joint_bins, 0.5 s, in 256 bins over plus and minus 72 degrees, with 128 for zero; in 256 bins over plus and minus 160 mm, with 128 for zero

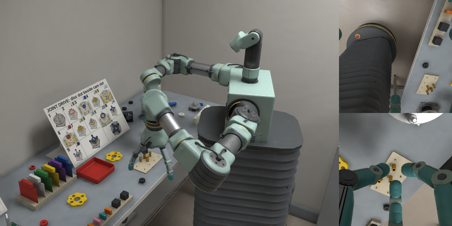R joints 89 27 -85 109 -128 115 63, 450 -81 143, 0 0 -100, -94 33 0, 19, tips 0 -18 146, 15 9 146, -15 9 146. L joints 110 78 -82 124 -126 141 15, 330 391 268, 0 0 -100, 94 34 0, 142, tips 0 82 147, 71 -41 147, -71 -41 147. Torso joints 340. Base. Camera 118 1382 1004, 15 -87 -47, -99 -17 1

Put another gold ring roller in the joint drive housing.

116 119 121 123 119 117 129 36 128 127 128 128 128 128 128 128 128 128 128 128 128 128 128 128 255 128 128 128 128 128 128 128 128 128 128 128 128 128
